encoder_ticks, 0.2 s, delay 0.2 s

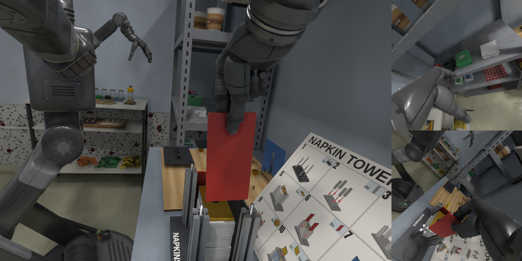R joints 41 109 -44 63 147 -104 -106, 227 -624 323, 13 7 -99, 29 95 11, 0, tips 16 39 124, 24 54 126, 6 53 126, -10 43 56, -22 42 51. L joints -5 89 48 116 92 -95 25, 338 425 401, 0 0 -100, -100 0 0, 96, tips 15 12 123, 21 -106 124, 4 -106 125, -13 -107 122, -28 -104 102. Torso joints 336. Base. Camera 39 -859 399, 46 83 -30, 88 -46 9
2511,3288,1552,2769,3722,869,839,0,16,39,124,24,54,126,6,53,126,-10,43,56,-22,42,51,1994,3059,2595,3369,3089,963,2336,96,15,12,123,21,-106,124,4,-106,125,-13,-107,122,-28,-104,102,336,0,0,2048

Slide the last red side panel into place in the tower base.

2536,3289,1496,2786,3728,904,810,0,17,49,120,22,48,123,5,46,123,-11,42,56,-21,42,51,1993,3059,2595,3369,3089,963,2336,96,15,12,123,21,-106,124,4,-106,125,-13,-107,122,-28,-104,102,336,0,0,2048
